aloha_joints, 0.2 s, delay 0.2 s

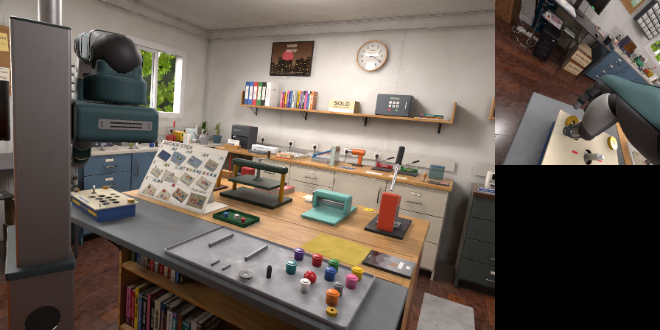R joints -89 74 83 -14 0, 53 621 81, 0 -1 -100, 1 100 -1, 23, tips 12 18 125, 15 69 125, 7 44 74. Torso joints 860. Base. Camera -137 -837 452, 58 80 -16, 82 -57 9
[-1.559, 1.294, 1.446, -0.238, -0.003, 0.24, 0.012, 0.018, 0.125, 0.015, 0.069, 0.125, 0.007, 0.044, 0.074, 0.860, 0.000, 0.000, 0.000]

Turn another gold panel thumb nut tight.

[-1.555, 1.262, 1.548, -0.315, -0.002, 0.16, 0.016, 0.026, 0.124, 0.015, 0.069, 0.125, 0.007, 0.044, 0.074, 0.860, 0.000, 0.000, 0.001]
